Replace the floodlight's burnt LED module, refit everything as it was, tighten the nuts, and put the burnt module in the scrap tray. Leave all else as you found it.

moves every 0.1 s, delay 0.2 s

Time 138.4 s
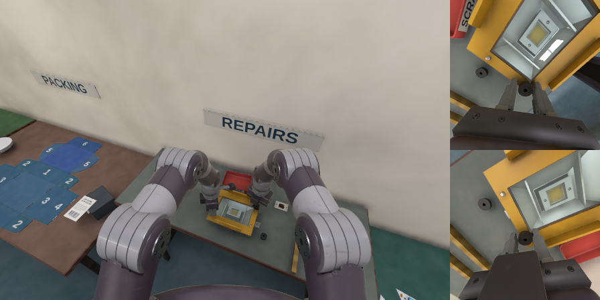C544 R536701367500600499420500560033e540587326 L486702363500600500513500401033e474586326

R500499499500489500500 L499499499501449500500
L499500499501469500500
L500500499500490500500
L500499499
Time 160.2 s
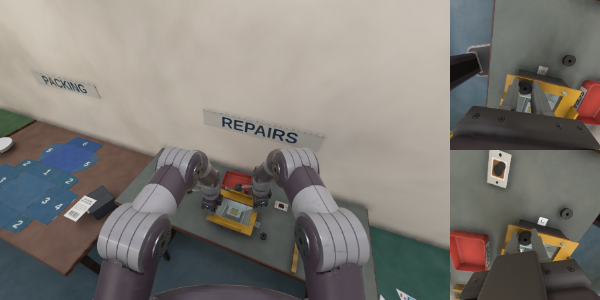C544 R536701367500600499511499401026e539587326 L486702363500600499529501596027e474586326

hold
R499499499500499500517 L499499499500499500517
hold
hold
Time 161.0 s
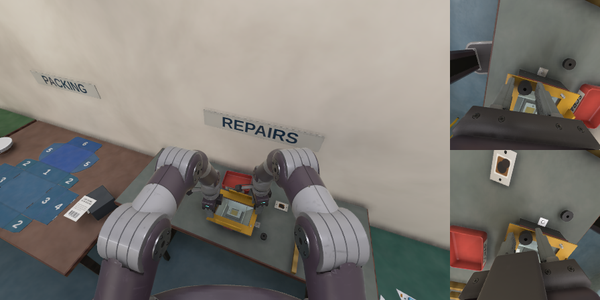C544 R536701367500600499514499401043e540587326 L486702363500600499525501597044e474586326

R502483491500480500500 L498483507501478500500
R504485481500466499500 L495486517500463500500
R506491472500458499500 L493492527500455499500
R507497466499455499500 L491497533500453499500
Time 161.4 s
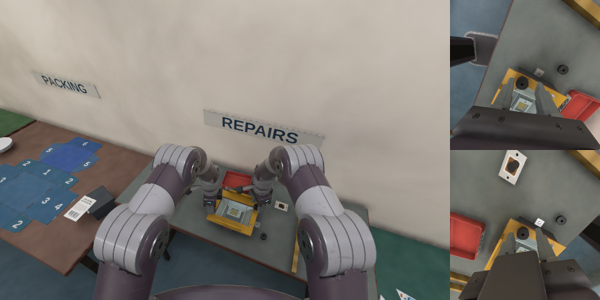C544 R536696364500600500537500407043e540582324 L485696366500600500499500600044e473582325

R508500463499455499500 L490499536500453500500
R508500462500455500500 L490499536500453500500
R508504465500455500500 L492503531501452500500
R506510472499455499500 L493510524501452500500
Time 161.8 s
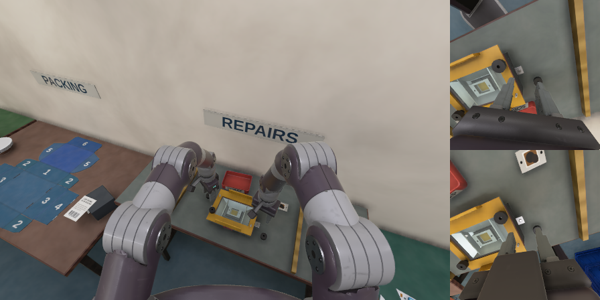C544 R539694352501600500583500444043e541575318 L482695379500600499440501580044e470588330

R504520483499455499500 L496520515501453500500
R501529493500456499500 L499529506501454500500
R500528498500465500500 L500529501501462500500
R500520499500475500500 L500521500501473500500
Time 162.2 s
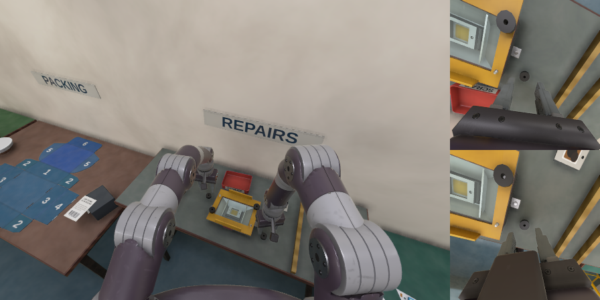C544 R541699340500600500599500511043e543576317 L479700390500600499402500520044e468601336

R500510499500486500500 L500511499501485500500
R500503498501495500500
R500499498 L500499497
hold
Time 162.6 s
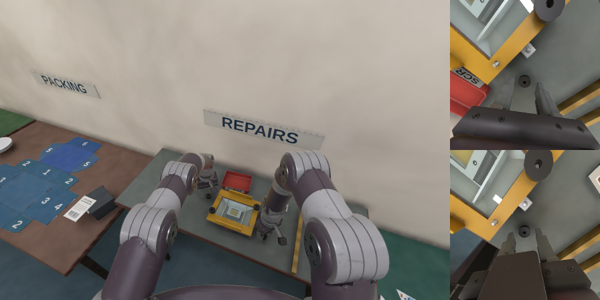C544 R541709340500600500587500550043e542584320 L479710390500600500403500476044e468609336

hold
hold
hold
hold
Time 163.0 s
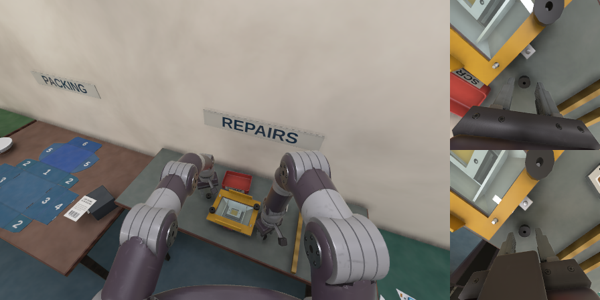C544 R542709340500600501587500550043e542584321 L480710391500600500403500476044e468609337

R499505499 L500506499
R498512499 L501512499
R499514499 L501514499
R500512500 L500512499
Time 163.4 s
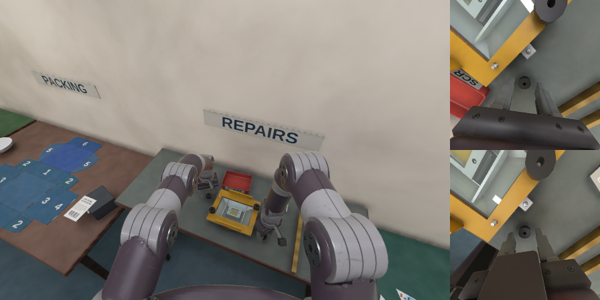C544 R541710340500600501587500550043e542585321 L480711391500600500403500476044e468610337

R500507499 L500507499
hold
hold
hold
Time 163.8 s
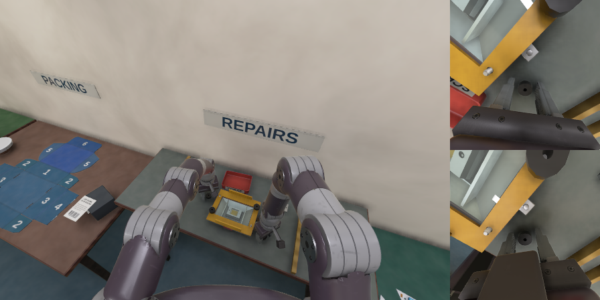C544 R541715340500600500587500550043e542590322 L480717390500600500403500476044e469615337

hold
R500499499500500500460 L500499499500500500460
R500499499500500500460 L500499499500500500460
R500499499500500500468 L499499499500500500465
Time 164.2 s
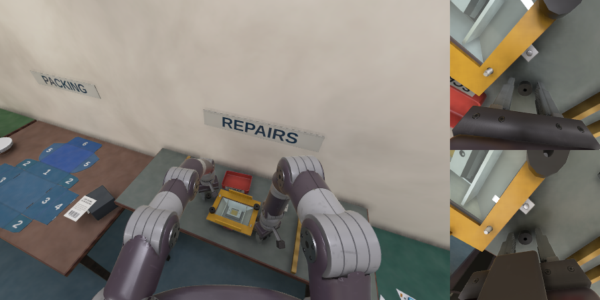C544 R541715340500600501587500550043e542590323 L480716391500600500403500476044e469615337

hold
hold
hold
R499493499500491499500 L500491499500490499500
R499486499500480499500 L500483499500478499500
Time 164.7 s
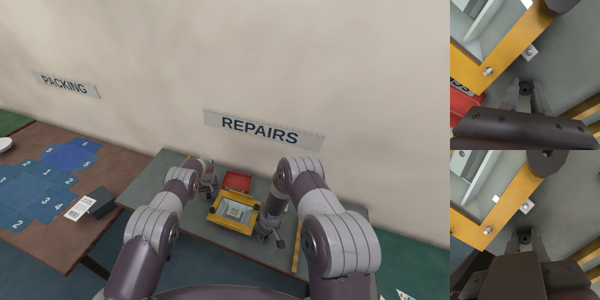C544 R541715340500600500587500549026e542589323 L480717391500600500403500476027e469615337

R500480499500468500500 L500476498500466500500
R500476499500458500500 L500472497500455500500
R500475499499453499500 L500470498500451500500
R500475498499451499500 L500471498500450499500
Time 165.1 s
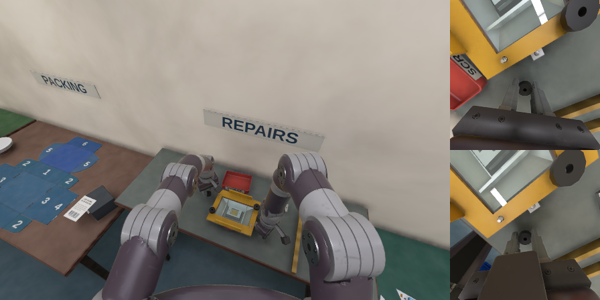C544 R541710340500600501569500573026e542585321 L480710391500600500415500447027e469609336

R499476499500451499500 L504475496500449499500
R498478500500451500500 L509481494499449499500
R492484503499451500500 L517489490499449499500
R485491506500452499500 L523496487500449500500
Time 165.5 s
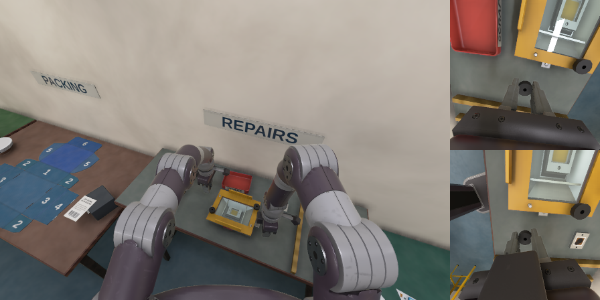C544 R541699340500600500502500600026e542575317 L481698390501600501476501403027e469599335

R480496508500452499500 L525499487500450500500
R478499509500452500500 L523500488500452499500
R478500509500452500500 L515504491500462499500
R481501508500454500500 L507507495500474499500
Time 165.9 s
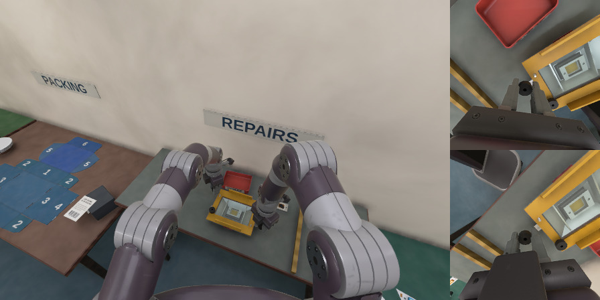C544 R536695342501600500441501580026e538572316 L488696386500600500542500409027e474595333

R487504504500464500500 L502504498500486500500
R494506501500476501500
R499504500501488501500
L500499498
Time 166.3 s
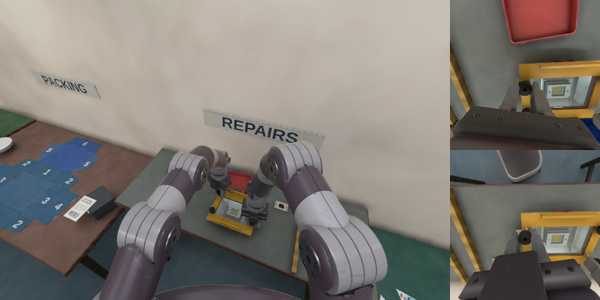C544 R528695346501600499403501522026e533575317 L494698384501600500581500442027e477596332

hold
R500499499500500500500
R499499499
hold
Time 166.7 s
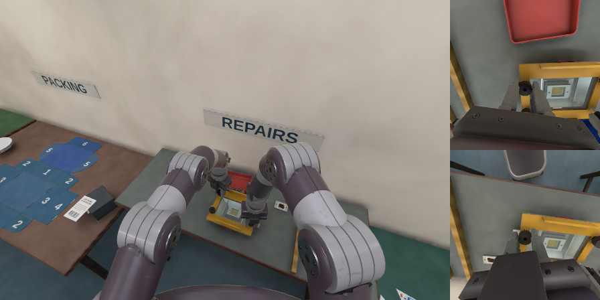C544 R527697347500600500400500507026e533576318 L494698383500600500582500443027e477596332

hold
hold
R501501499500496500500 L500501499500496500500
R501503499500493500500 L500503499500493500500
R500504499 L500504499501495500500
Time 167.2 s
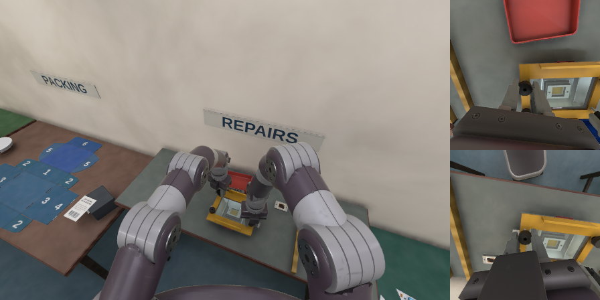C544 R527697347500600500400500507026e533576318 L494698383500600500582500443027e477596332

R500505499 L500505499
R500505498500499500500 L500505499
R500504498 L500504499
R500502498 L500502499
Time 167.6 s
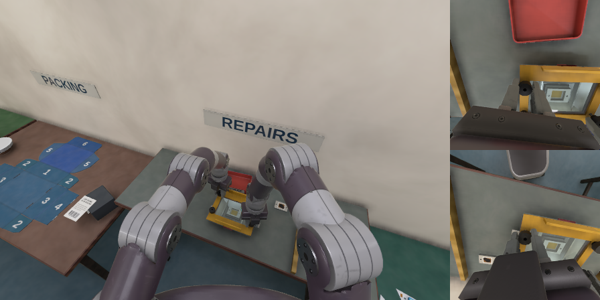C544 R527699347500600500400500500026e533577319 L494700383500600500586500449027e477598332

L500500499500500500500
hold
hold
R500501498500524500500 L500500499500523500500
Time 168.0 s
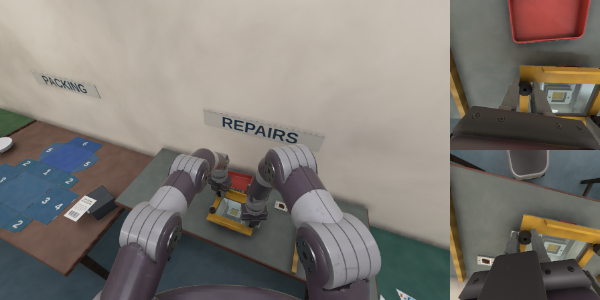C544 R527700347500600500400500499026e533578319 L494701384500600500586500449027e477599332

R500501498500547500500 L500500499500546500500
R500501498500554500500 L500500499500554500500
R500501498500555500500 L500500499500555501500
R500501498500555500500 L500500499501554501500
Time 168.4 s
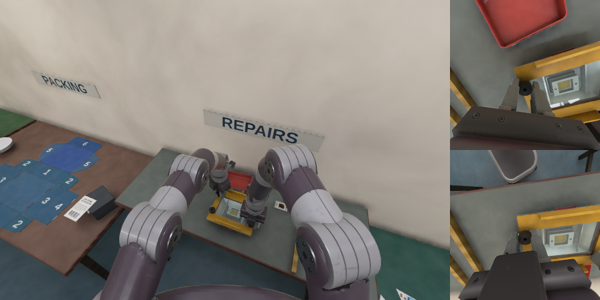C544 R527700347500600500410500543026e533578319 L494701384500600500555500417027e477599333

R500501499500555501500 L500501499501555501500
R500501499501555501500 L500501500501555501500
R500501499501555501500 L500501500501554501500
R499501499501555501500 L500501500501554501500
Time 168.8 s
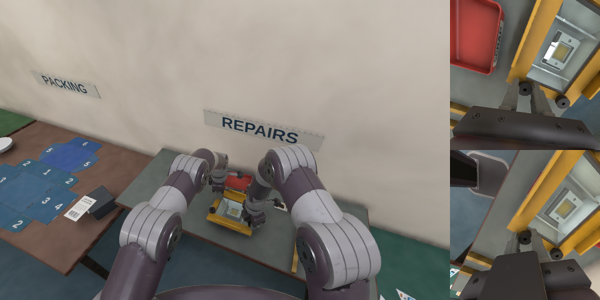C544 R528700347500600499462501592026e533579319 L494701384501600500485500401027e477599333

R499501499501555501500 L500501500501555501500
R499501499501555501500 L500501500502555501500
R500501500501555501500 L500501500502554501500
R500501500501555501500 L500501500501554501500
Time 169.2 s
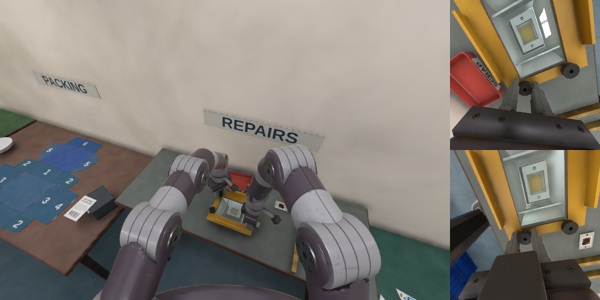C543 R528700347501600499552500585026e533579320 L494701384501600499411500454027e477599333

R500501500501555501500 L500501500501555501500
R500501500501555501500 L500501500501555501500
R500501500501555501500 L500501500501554501500
R500501500501555501500 L501501500501554501500
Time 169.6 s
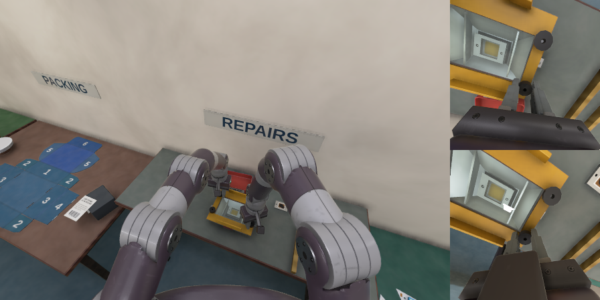C543 R528700347501600499598500518026e533579320 L494701384501600499406501535027e477599333

R500501500501555501500 L501501500502555501500
R500501500501555501500 L501501500502555501500
R501501500501555500500 L501501500502555501500
R501501500502555500500 L501501500502554501500
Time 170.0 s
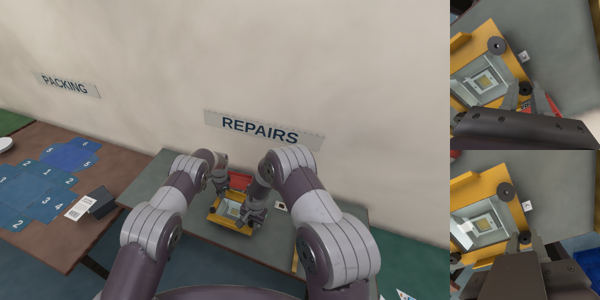C544 R528700347500600499580499439026e533579320 L494702384501600499463501593027e477599333

R501501500502555500500 L501501500502554501500
R501501500502555500500 L501501500502555501500
R501501499502556500500 L501501500502555500500
R501501499502556500500 L501501499502554500500
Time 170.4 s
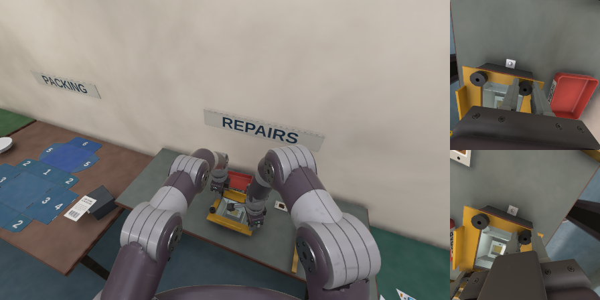C544 R527700347500600499508499400026e533579320 L494702384500600499544501590027e477600333

R501501499502555500500 L501501499502554500500
R501501499501555500500 L501501499501555500500
R501501499501551500500 L501501499501551500500
R501501499501532500500 L501501499501531500500
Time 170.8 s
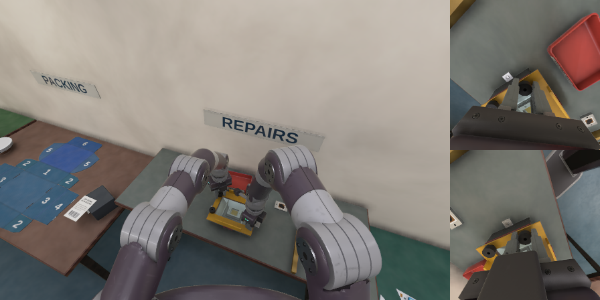C544 R527700347500600499431499427026e533579319 L494702384500600499596500528027e477599333

L500501499501511500500
hold
hold
R500499499500500500500 L500499499500500500500
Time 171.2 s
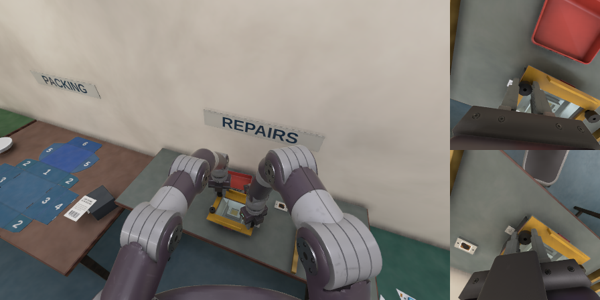C544 R527700347500600499409499458026e533579319 L494702384500600499599500489027e477599333

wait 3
R501500499501476499510 L500500499501475499510
R501501498501451499506 L500501499501449499506
R501501498501442499500 L500501499500442499500
R500500499500441499500 L501499499500442500500
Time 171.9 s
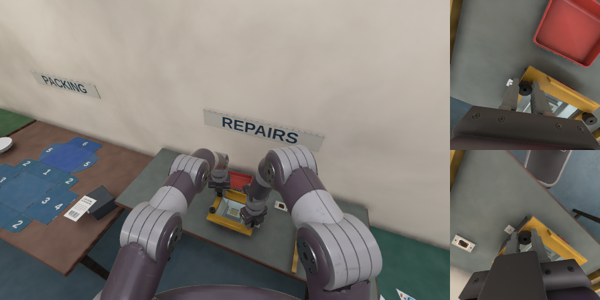C544 R527700347500600499416500445034e533579319 L494702384500600500600500504036e477599333

R500499499500442499500 L500499498500441500500
R500499499500442500500 L500499498500441499500
R500499499500442500500 L499499499500442499500
R500499499500442499500 L499499499500442499500
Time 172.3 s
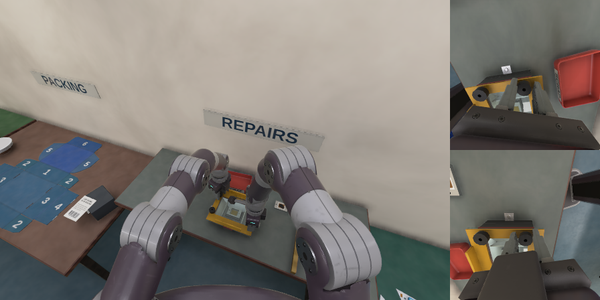C544 R527701347501600500490500400032e533579319 L494702383500600500559500581033e477599332

R499499499500442499500 L500499499500442500500
R499500499500442499500 L500499499500441500500
R500500499500442499500 L500499499500441499500
R500499498499442500500 L500499498500442499500
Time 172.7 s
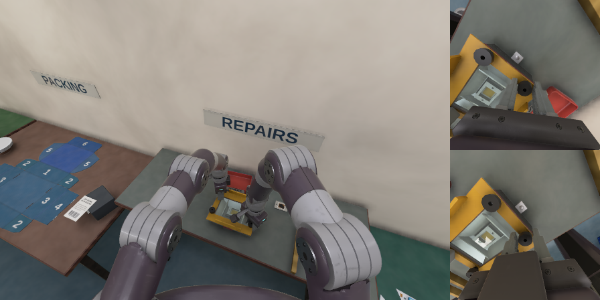C544 R527701347500600500572500430032e533579319 L494702384500600500473500596033e477599332

R500499498499441500500 L500499498500442499500
R500499499500441499500 L500499499500442499500
R500499499501442499500 L499499499500441499500
R500499499500442500500 L499499499500441499500
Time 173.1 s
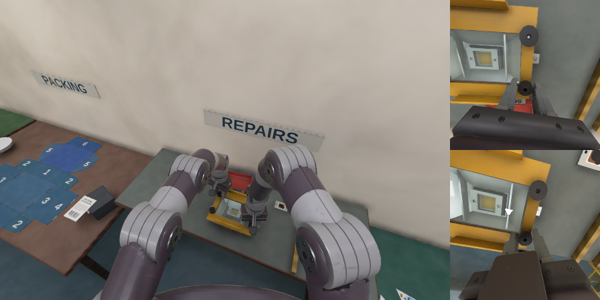C544 R527701346500600500600500501032e533579319 L494702383500600500413500549033e477599332

R500499499500442499500 L500499499500442499500
R500499499500442499500 L500499499500442499500
R500499499500442499500 L500499498500442499500
R500500499500442500500 L500499498500442499500
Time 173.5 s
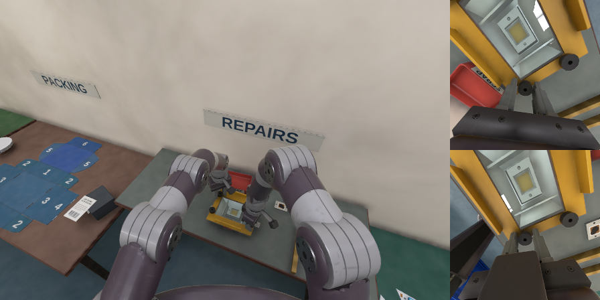C544 R528701347500600500561500579032e533579319 L494702384500600500408500462033e477599332

R499500499500441500500 L500499499500441499500
R500499499500441499500 L500499499500441499500
R500499499500442499500 L500499499500442499500
R500499499500442500500 L499499499500442500500
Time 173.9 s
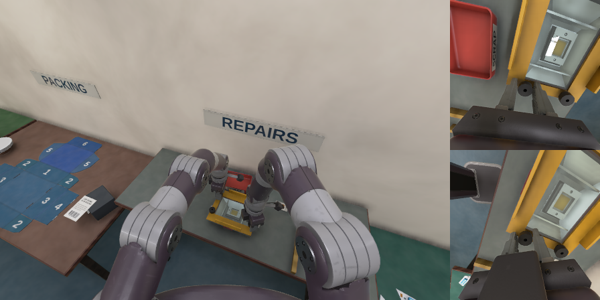C544 R527701347500600500466500594032e533579320 L494702384500600500483500401033e477599332

R500499499500442500500 L499499499500441500500
R500499499501446500500 L500499499500446499500
R500499498501467500500 L500499498500467499500
R500499498500489500500 L500499498500489500500
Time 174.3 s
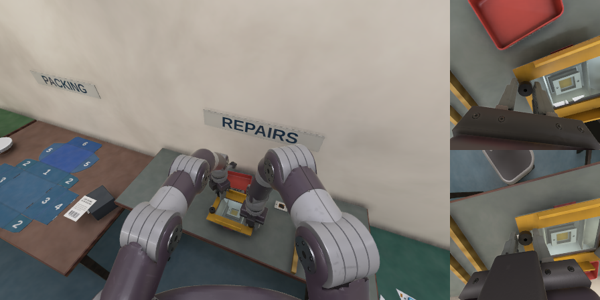C544 R528701347500600499405500532032e533579320 L494702384500600500567500426033e477599332

hold
hold
R500500499500500500467 L500499499500500500467
hold
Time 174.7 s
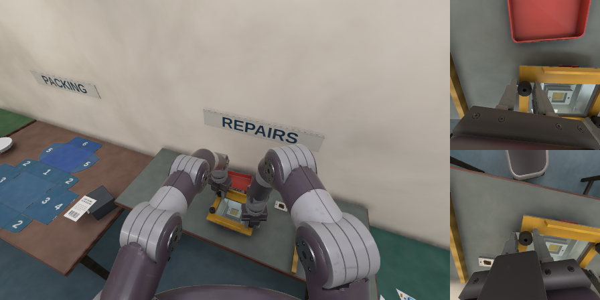C544 R528701347500600500400500502032e533579320 L494702383500600500586500448033e477599332

hold
hold
R500499498500505500500 L500499499500504500500
R500499498500525500500 L500499499500525500500
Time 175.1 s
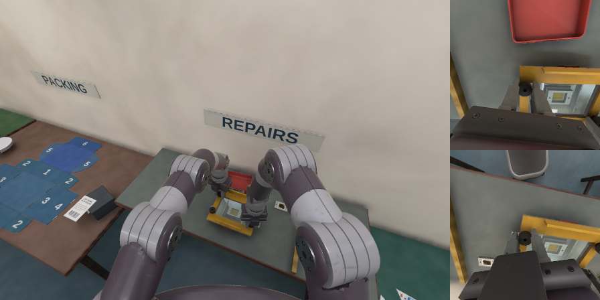C544 R528701347500600500400500502026e533579319 L494702383500600500586500449027e477599332

R500499498500547500500 L500499499501547501500
R500499498500557500500 L500499499501557501500
R500499499500559501500 L500499499501558501500
R500499499500559501500 L500499499501558501500
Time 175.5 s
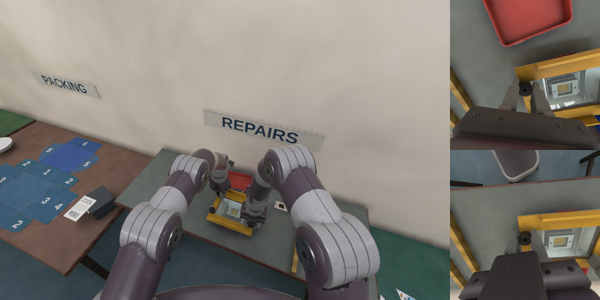C544 R527701347500600500408500539026e533579319 L494702383501600500561500421027e477599332

R500499499500558501500 L500499499501559501500
R500499499501558501500 L499499500501559501500
R500499499501559501500 L500499500501558501500
R500499499501559501500 L500499500502558501500
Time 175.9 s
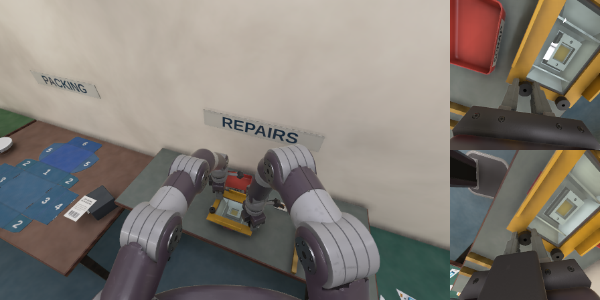C544 R528701347501600500462501593026e533579319 L494702383501600499487499401027e477599332

R500499499501558501500 L500499500502559501500
R500499499501558501500 L500499500501559501500
R500499499501559501500 L500499500501558501500
R500499500501559501500 L500499500501558500500
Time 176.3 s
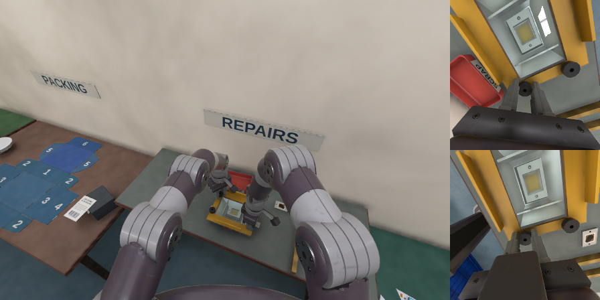C544 R528701347501600499559500581026e533579320 L494702383500600499409500459027e477599332

R500499500501558501500 L500499500501559501500
R500499500501558501500 L501499500502559501500
R500499500502558501500 L501499500502558500500
R500499500502559500500 L501499500501558501500
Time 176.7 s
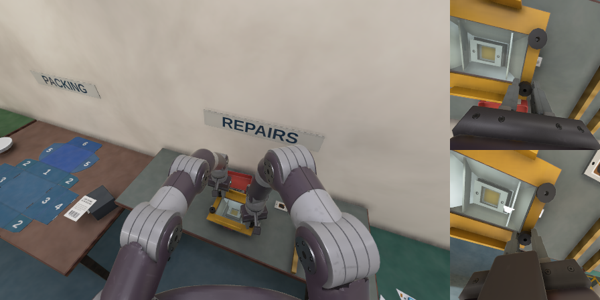C544 R528701347501600499600499504026e533579320 L494702383500600499411501546026e477599333

R500499500501559501500 L501499500502559501500
R501499500501558501500 L501499500502559501500
R501499500501558501500 L501499500502558500500
R501499499502559501500 L501499500502558500500
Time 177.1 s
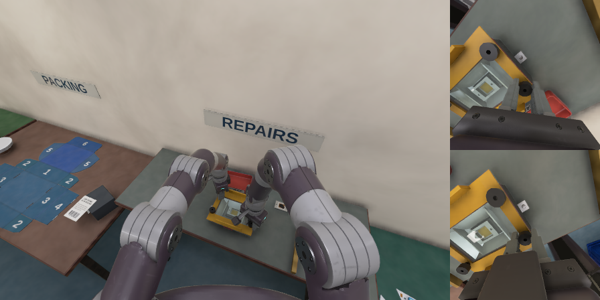C544 R528701347501600499565499424026e533579320 L494702383500600499480501598026e477600333

R501499499502558500500 L501499499502558500500
R501499499501558500500 L501499499502559500500
R501499499502559500500 L501499499502559500500
R501499499502559500500 L501498499502558500500
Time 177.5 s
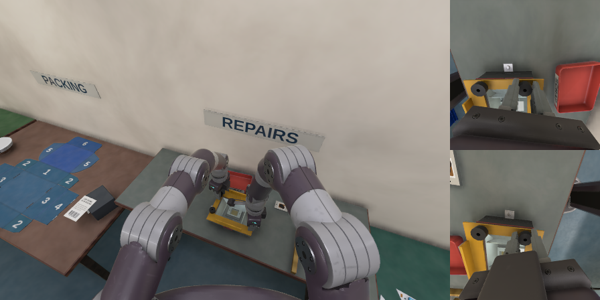C544 R527701346500600499482499402026e533579319 L494702383500600499564501577026e477600332

R501498499501554500500 L501498499501554500500
R501498499501533500500 L501498499501534500500
hold
hold
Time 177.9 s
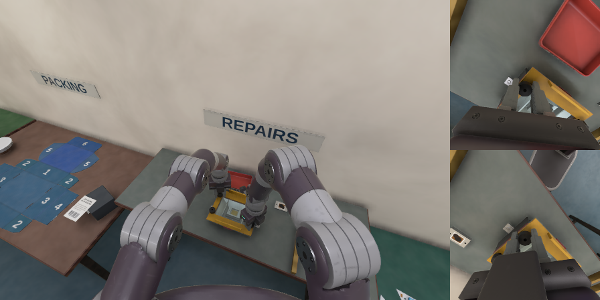C544 R527701346500600499418499443026e533579319 L494702383500600499600500509027e477599332

R501498499501500499500
hold
hold
R501498499501477499510 L500498499501475499510
R501498499501454499506 L500498499501450499506
